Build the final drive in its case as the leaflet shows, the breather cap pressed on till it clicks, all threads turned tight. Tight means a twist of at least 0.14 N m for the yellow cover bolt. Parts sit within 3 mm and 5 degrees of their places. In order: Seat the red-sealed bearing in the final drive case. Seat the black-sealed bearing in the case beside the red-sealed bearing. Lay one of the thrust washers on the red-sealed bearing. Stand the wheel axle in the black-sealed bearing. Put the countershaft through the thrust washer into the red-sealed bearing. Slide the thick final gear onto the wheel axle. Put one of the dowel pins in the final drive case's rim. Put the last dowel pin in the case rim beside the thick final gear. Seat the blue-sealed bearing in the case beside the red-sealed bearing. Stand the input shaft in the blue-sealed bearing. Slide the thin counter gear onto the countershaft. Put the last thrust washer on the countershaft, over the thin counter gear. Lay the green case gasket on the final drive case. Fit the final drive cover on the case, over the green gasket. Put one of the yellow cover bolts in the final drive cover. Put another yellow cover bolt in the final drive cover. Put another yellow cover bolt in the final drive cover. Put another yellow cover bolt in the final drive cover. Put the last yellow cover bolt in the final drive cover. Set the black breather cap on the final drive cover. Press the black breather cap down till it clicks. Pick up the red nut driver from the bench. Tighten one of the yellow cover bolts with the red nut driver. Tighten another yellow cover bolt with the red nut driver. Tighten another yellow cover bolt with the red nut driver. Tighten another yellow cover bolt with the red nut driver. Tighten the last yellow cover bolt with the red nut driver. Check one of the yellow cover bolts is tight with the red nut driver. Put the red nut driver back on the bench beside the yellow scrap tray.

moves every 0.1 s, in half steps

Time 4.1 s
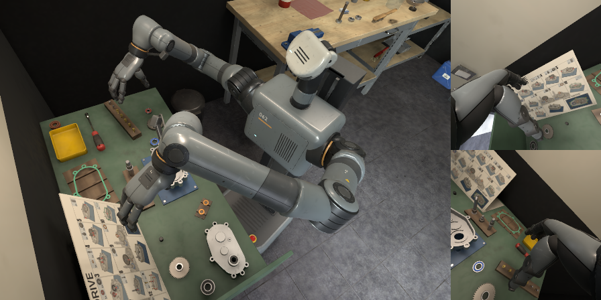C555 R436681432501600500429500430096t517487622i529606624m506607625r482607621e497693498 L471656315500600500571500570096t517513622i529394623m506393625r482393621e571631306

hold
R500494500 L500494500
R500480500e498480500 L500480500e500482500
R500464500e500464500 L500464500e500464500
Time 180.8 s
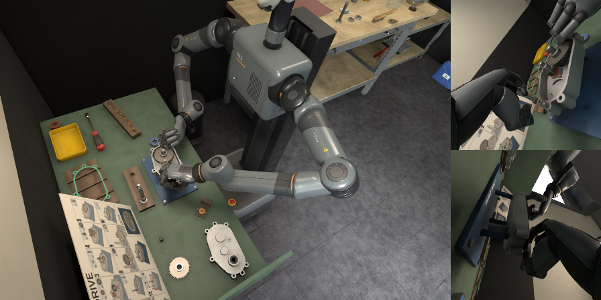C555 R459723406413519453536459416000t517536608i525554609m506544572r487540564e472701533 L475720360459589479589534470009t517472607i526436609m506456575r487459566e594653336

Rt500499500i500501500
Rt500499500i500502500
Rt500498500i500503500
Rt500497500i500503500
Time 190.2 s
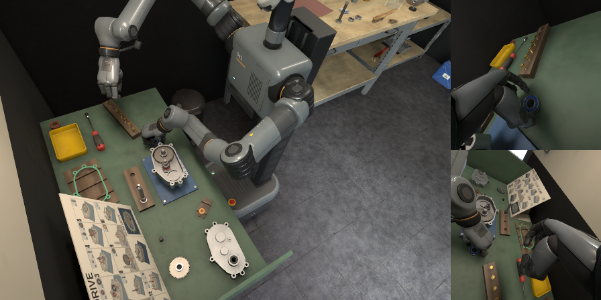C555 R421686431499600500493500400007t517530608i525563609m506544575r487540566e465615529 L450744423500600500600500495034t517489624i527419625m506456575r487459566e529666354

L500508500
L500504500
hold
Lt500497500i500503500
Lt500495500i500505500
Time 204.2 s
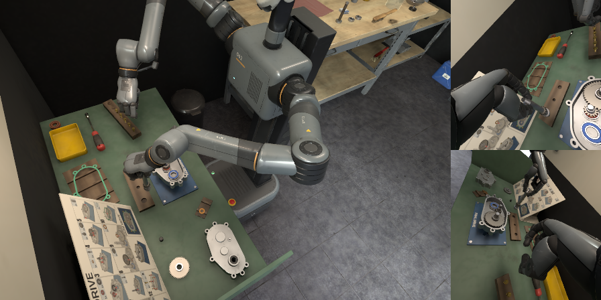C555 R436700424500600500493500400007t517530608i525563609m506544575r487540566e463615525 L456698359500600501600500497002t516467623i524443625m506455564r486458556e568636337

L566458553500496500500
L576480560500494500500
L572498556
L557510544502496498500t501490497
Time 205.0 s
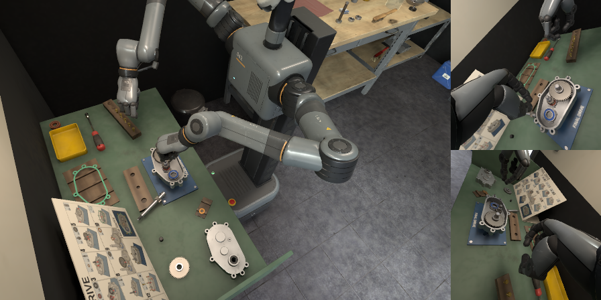C555 R436700424500600500493500400007t517530608i525563609m506544575r487540566e463615525 L476697374500600501600500502000t517463623i524447624m506456572r487460564e583634337

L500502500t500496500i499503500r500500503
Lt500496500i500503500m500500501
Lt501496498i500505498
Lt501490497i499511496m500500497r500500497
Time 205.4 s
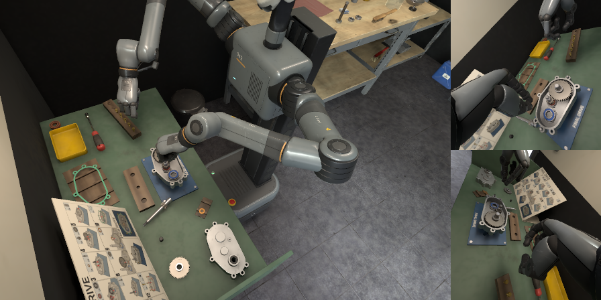C555 R436700424499600500493500400007t517530608i525563609m506544575r487540566e463615525 L476697374500600501600500501000t516460624i524449625m506456575r487460566e583634337

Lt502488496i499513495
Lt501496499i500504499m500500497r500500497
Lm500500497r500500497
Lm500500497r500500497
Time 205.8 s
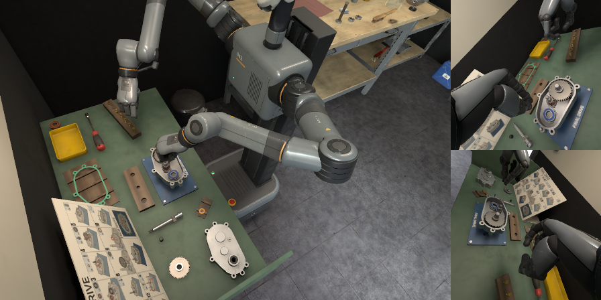C555 R436700424499600500493500400007t517530608i525563609m506544575r487540566e463615525 L476697374500600501600500501000t516460623i524450625m506456571r487460563e583634337

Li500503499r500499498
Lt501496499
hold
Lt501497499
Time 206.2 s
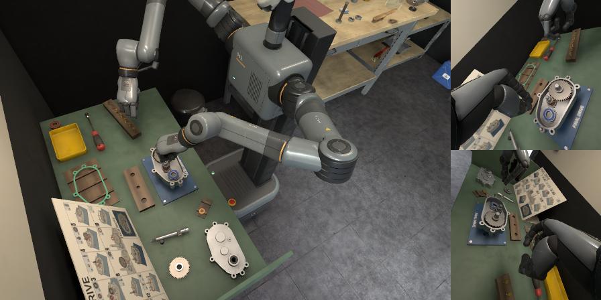C555 R436700424499600500493500400007t517530608i525563609m506544575r487540566e463615525 L476697374500600501600500501000t516460623i524450625m506456569r487459561e583634337

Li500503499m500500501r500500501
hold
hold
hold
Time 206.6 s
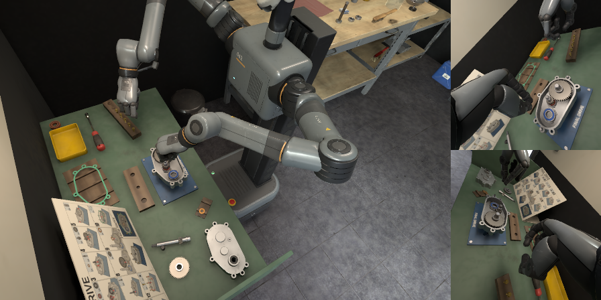C555 R436700424499600500493500400007t517530608i525563609m506544575r487540566e463615525 L476697374500600501600500501000t516460623i524450625m506456570r487459562e583634337

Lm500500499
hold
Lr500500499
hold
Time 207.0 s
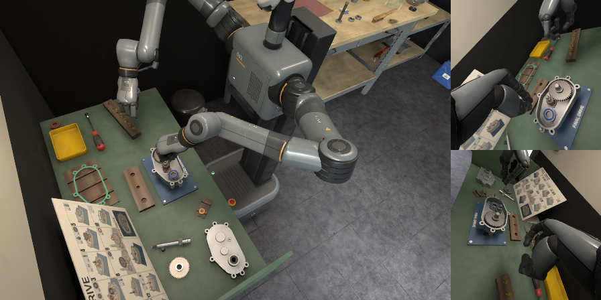C555 R436700424499600500493500400007t517530608i525563609m506544575r487540566e463615525 L476697374500600501600500501000t516460623i524450625m506456569r487459562e583634337

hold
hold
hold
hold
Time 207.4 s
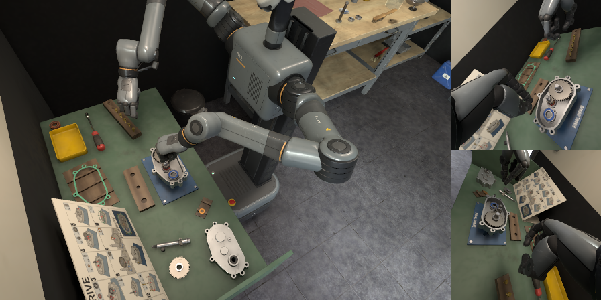C555 R436700424499600500493500400007t517530608i525563609m506544575r487540566e463615525 L476697374500600501600500501000t516460623i524450625m506456569r487459561e583634337

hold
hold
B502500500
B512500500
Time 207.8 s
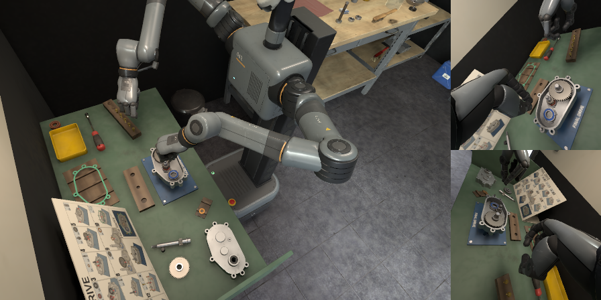C555 R436700424499600500493500400007t517530608i525563609m506544575r487540566e463615525 L476697374500600501600500501000t516460623i524450625m506456569r487459561e582634337

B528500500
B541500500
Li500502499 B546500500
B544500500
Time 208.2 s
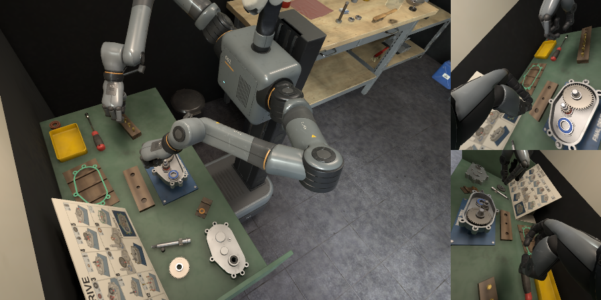C555 R422700415499600500493500400007t517530608i525563609m506544575r487540566e449615517 L462697366500600501600500501000t516460623i524450625m506456569r487459561e569634329

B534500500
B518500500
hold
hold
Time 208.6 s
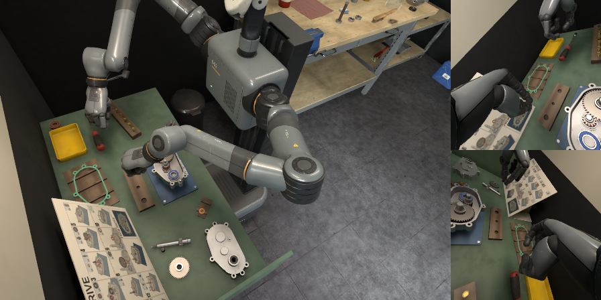C555 R414701410500600500493500400007t517530608i525563609m506544575r487540566e441615512 L454697361500600502600500501000t516460623i524449625m506456569r487459561e561634324

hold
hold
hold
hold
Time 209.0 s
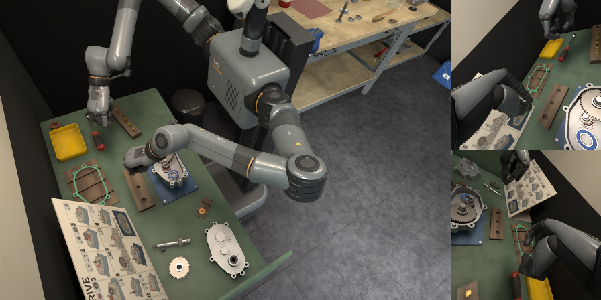C555 R414700410500600500493500400007t517530608i525563609m506544575r487540566e442615512 L454697361500600501600500501000t516460623i524449625m506456569r487459561e561634324

hold
L506502496500504500500
L507510488500510498500t500501499i500499500m500500501r500500501
L510518477502514496500t500509500i501490501m500500503r500501503
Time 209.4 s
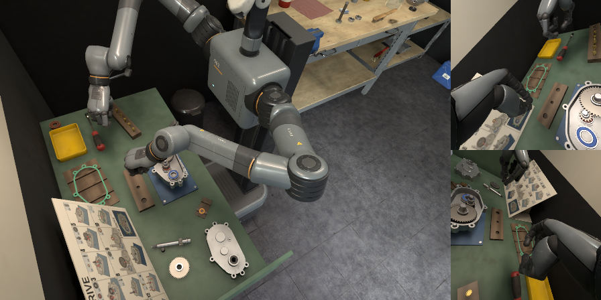C555 R415700411499600500493500400007t517530608i525563609m506544575r487540566e442615512 L456698360500600501600500498000t516460623i524449625m506456569r487459561e562634324

L512524471502520494500t500517500i502482501m500500505r500501505
L519530465503526492500t500517500i502482500m500500505r500501505
L521532461503530490500t500511500r500500503
L519532461503532490500
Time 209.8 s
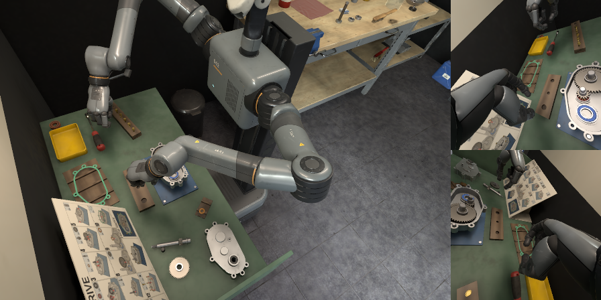C555 R415700411499600500493500400007t517530608i525563609m506544575r487540566e442615512 L459704353506600503598494479017t516477623i526431625m506456574r487460566e565634324

L519532461503534490500
L522540451505536490500
L526548442505536490500t501500500
L528546444507534490500t501499501i500501500
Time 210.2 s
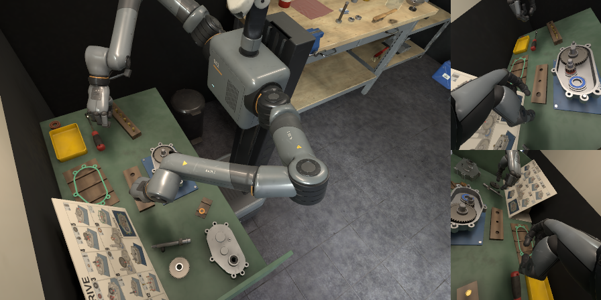C555 R414700411499600500493500400007t517530608i525563609m506544575r487540566e442615512 L465713342514599504588489455019t516478623i526429625m506456575r487460567e563637324

L526544448507534488500
L526544446507536490500
L528548444509534491500e466522495
L524542450509534491500e458528495
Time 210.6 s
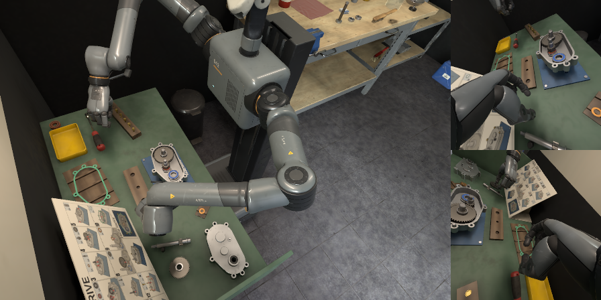C555 R414700411499600500493500400007t517530608i525563609m506544575r487540566e442616512 L471723331522597506573487433017t517477624i526430625m506456575r487460567e558642322

L519534457509534491500e458530497
L519534459511532491500
L519534459511530491500
L517530465509526493500
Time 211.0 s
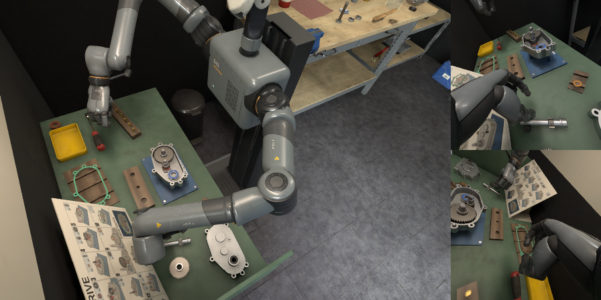C555 R414700411499600500493500400007t517530608i525563609m506544575r487540566e442615512 L476730321530595507554490416017t517477624i526430625m506456575r487460567e548650322

L514526471506522494500
L512518479504516496500
L507512486502510496500
L503504492
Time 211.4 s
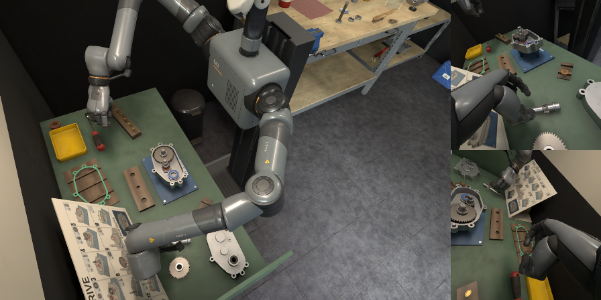C555 R414700410499600500493500400007t517530608i525563609m506544575r487540566e442615512 L478735316534594507542492410017t517477624i526430625m506456575r487460567e542655322

hold
L502500500
hold
L500502500
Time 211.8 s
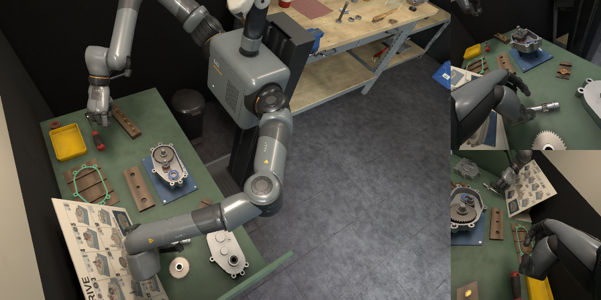C555 R414700411499600500493500400007t517530608i525563609m506544575r487540566e442615512 L479735316534594507542492410017t517477624i526430625m506456575r487460567e542655322

L498510500
L498520498
L498528498498502502500
L498530498
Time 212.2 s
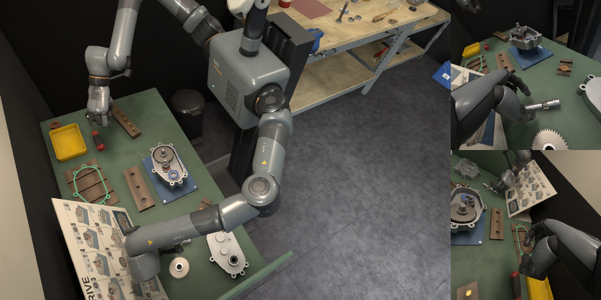C555 R414700411499600500493500400007t517530608i525563609m506544575r487540566e442615512 L478739316534594506541491409017t517477624i526430625m506456575r487460567e541657323

L498526498
L500520500e488504503
Re500500500 L500516502e490502503
L500514500
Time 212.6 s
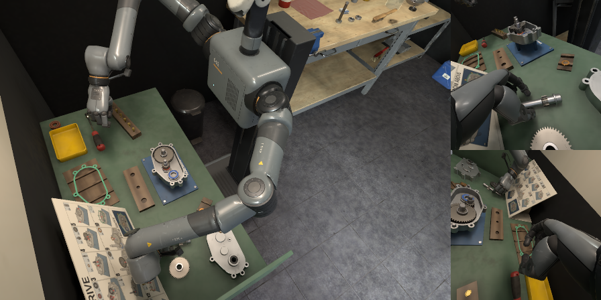C555 R414700410499600500493500400007t517530608i525563609m506544575r487540566e441615512 L478744316534594506541491409017t517477624i526430625m506456575r487460567e539658323

L500510500
L500500500500500500500
L502500500
Lt500496500i500503500
Lt500494500i499505500
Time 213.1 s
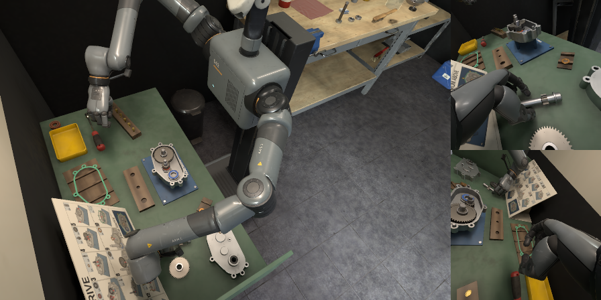C555 R414700411499600500493500400007t517530608i525563609m506544575r487540566e442615512 L478745315534594506541491409017t517477624i526431625m506456575r487460567e539659323

hold
Lt500495500i499505500
Lt500495500i499505500
Lt500495500i499505500
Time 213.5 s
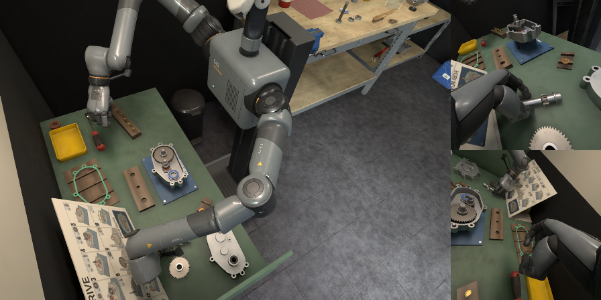C555 R414700411499600500493500400007t517530608i525563609m506544575r487540566e442615512 L478745315534594506541491409008t517471624i525436625m506456575r487460567e539659323

Lt500495500i499506500
Lt500494500i499506500
Lt501495498i500505498
Lt502486495i499514494m500500498r500500498
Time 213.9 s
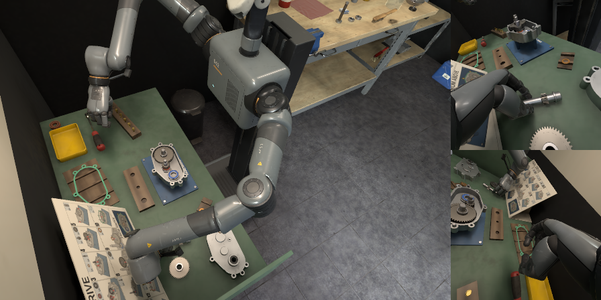C555 R414700411499600500493500400007t517530608i525563609m506544575r487540566e442615512 L478745316534594506541491409002t517467624i525440626m506456575r487460567e539659323

Lt503477490i498522489m500500497r500500497
Lt503474489i498525488
L500498500500500502500m500500497r500500497
L502492500497500510500t506476490m500500497r500500497
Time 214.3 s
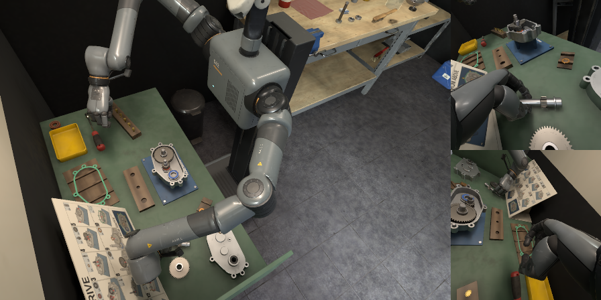C555 R414700410499600500493500400007t517530608i525563609m506544575r487540566e442615512 L478745315533594506541491409000t513463622i525441625m506456572r487460564e539659323

L502488502497498518500t508477491i498525488m500500497
L502486504496490522500m500500497r500500497
L501486508497480520500
L499488512497472514500t510477491m500500497r500500497
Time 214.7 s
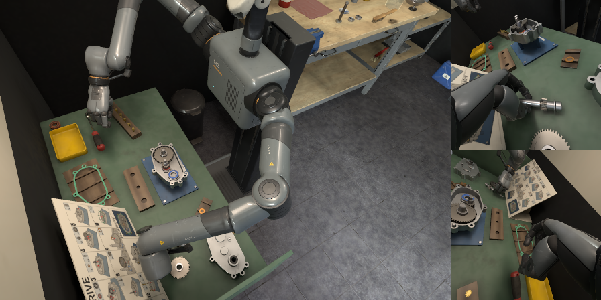C555 R414700410500600500493500400007t517530608i525563609m506544575r487540566e442615512 L478743316519598505549495413000t512464622i524442625m506456568r487460560e549655321

L497492514497466510500
L497494514497464508500m500500497r500499498
L497494514497464508500
L497494512497464508500
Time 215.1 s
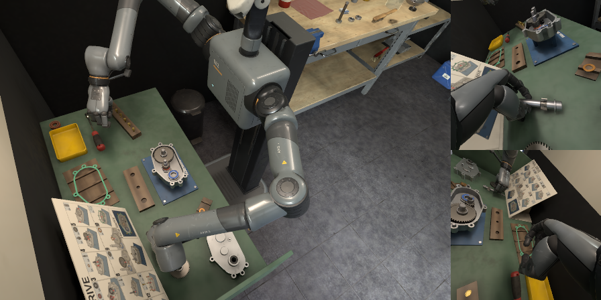C555 R414700410500600500493500400007t517530608i525563609m506544575r487540566e441615512 L477742319512599506570496429000t513464623i524442625m506456565r487459558e559651321

L497496512498464506500t510476491m500499499r500499499e534474505
L497496514498464506500
L497494512496462506500
L497496512494462504500t511476490r500499500
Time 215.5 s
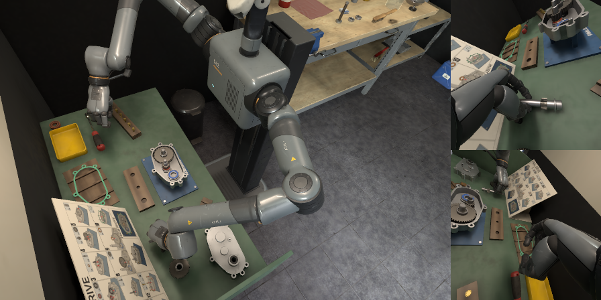C555 R414700410500600500493500400007t517530608i525563609m506544575r487540566e442615512 L476741322506600506588498452000t513464623i524442625m506455564r487458557e566646322

L497496514494464504500
L497496514494464506500
L497494512494466506500
L497490512489474507500
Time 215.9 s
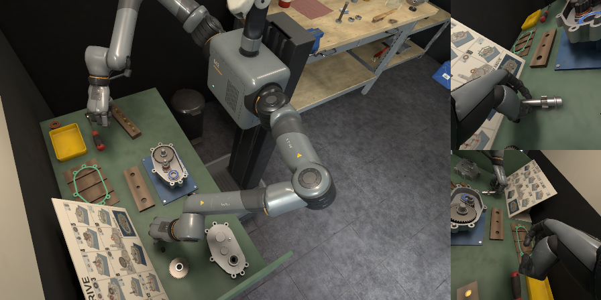C555 R414700411500600500493500400007t517530608i525563609m506544575r487540566e442615512 L475740324502600502597499477000t515464623i524442625m506455564r486457557e571643324

L499488512485484509500
L501488510481488511500
L501486508477488510500
L501484508473486512500e532530506
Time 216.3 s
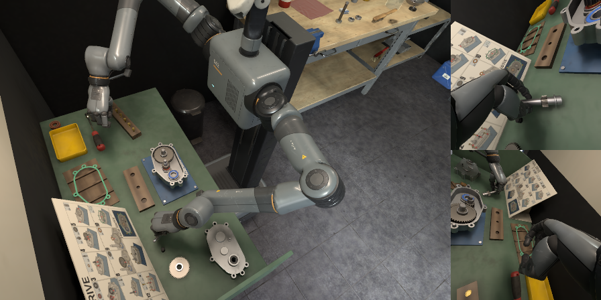C555 R414700410500600500493500400007t517530608i525563609m506544575r487540566e442615512 L475737326496599488599502488000t516465623i525442625m506455564r486457557e577644325

L499482508469488514500
L501482508467490514500
L499482510467494512500
L499486510467498512500
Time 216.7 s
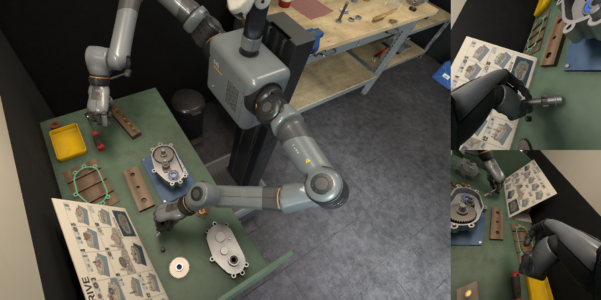C555 R414700411500600500493500400007t517530608i525563609m506544575r487540566e442616512 L475734327489593464599509494000t516465623i525442625m506455564r486457557e581649326

L499488510465500511500
L499488510465500511500
L499488512465502511500
L499488510463502511500
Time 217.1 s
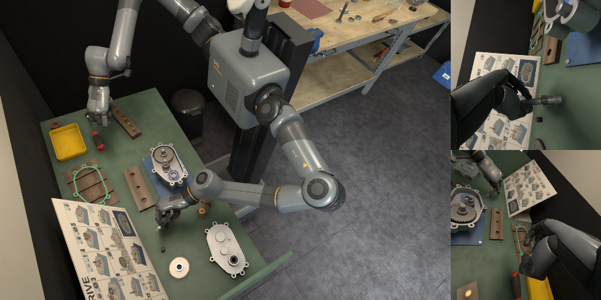C555 R414700410500600500493500400007t517530608i525563609m506544575r487540566e442616512 L474730328482579441598516490000t516465623i525442625m506455564r486457557e581654325

L499490508465500511500
L501490508465500511500
L501488508465500511500
L499486510465500511500
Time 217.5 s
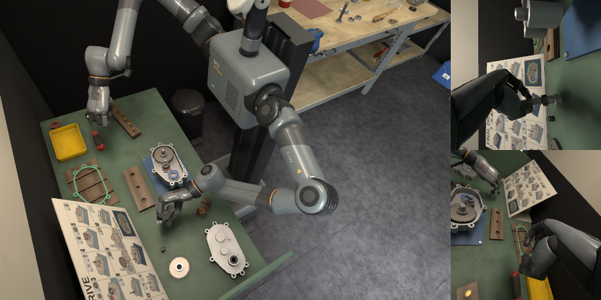C555 R414700410500600500493500400007t517530608i525563609m506544575r487540566e442616512 L474727329475559423597521485000t517465623i525442625m506455564r486457557e578661324

L499486510465500511500
L499488508463500511500
L500488506469500510500
L500490504477500506500
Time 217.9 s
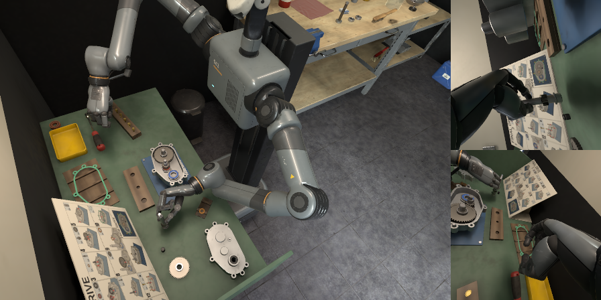C555 R414700410499600500493500400007t517530608i525563609m506544575r487540566e442616512 L473724330471535411595525479000t517465623i525442625m506455564r486457557e575669324

L500496504486500505500
L500498502
hold
hold
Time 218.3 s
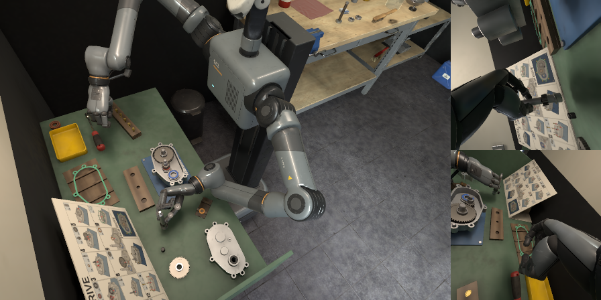C555 R414700410499600500493500400007t517530608i525563609m506544575r487540566e442616512 L473723331471529409594525478000t517465623i525442625m506455564r486457557e574670325

L500486502
L500472502e498476496
L502458500e502470498
L500448500
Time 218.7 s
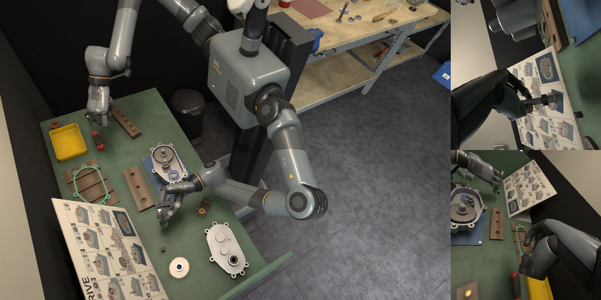C555 R414700410499600500493500400007t517530608i525563609m506544575r487540566e442615512 L473718331471529409594525478000t517465623i525442625m506455564r486457557e575666324

L500442500
L500440500
L500450500
L502464502
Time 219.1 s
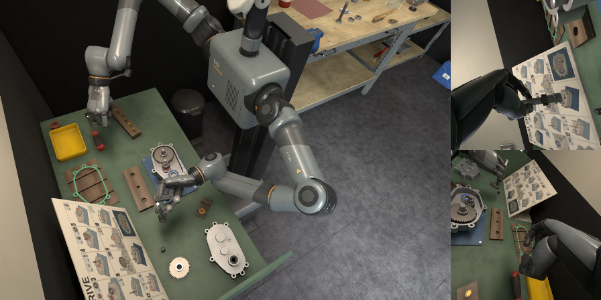C555 R414700411500600500493500400007t517530608i525563609m506544575r487540566e441615512 L473706331471529409594525478000t517465623i525442625m506455564r486457557e578659324

L500480502
L500492500
hold
hold
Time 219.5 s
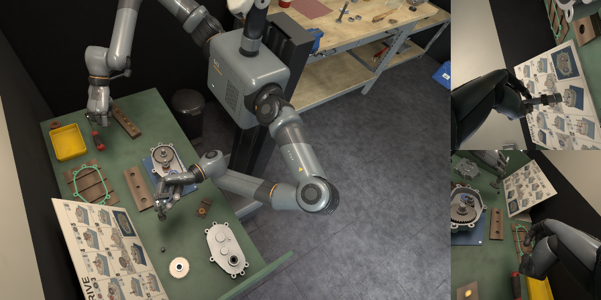C555 R414700410500600500493500400007t517530608i525563609m506544575r487540566e442615512 L473703331471529409594525478000t517465623i525442625m506455564r486457557e579658324

B499500500
B491500500
B476500500
B461500500
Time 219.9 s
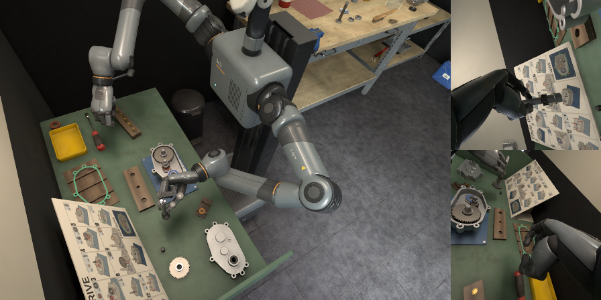C555 R419701413500600500493500400007t517530608i525563609m506544575r487540566e446615514 L478704333471529409594525478000t517465623i525442625m506455564r486457557e583658327

B452500500
B452500500
B461500500
B476500500
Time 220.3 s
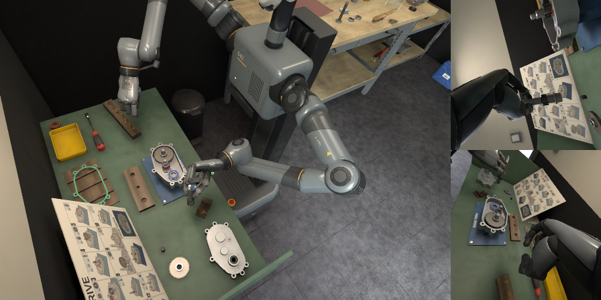C555 R437699425499600499493499400007t517530608i525563609m506544575r487540566e462615525 L496703345471528409594526478000t517465623i525442625m506455564r486457557e599658337

hold
hold
hold
hold
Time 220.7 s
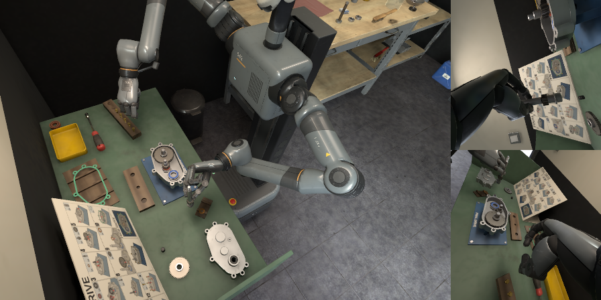C555 R436701424500600500493500400007t517530608i525563609m506544575r487540566e464615526 L495704344471529409594525478000t517465623i525442625m506455564r486457557e601658338

hold
hold
hold
hold
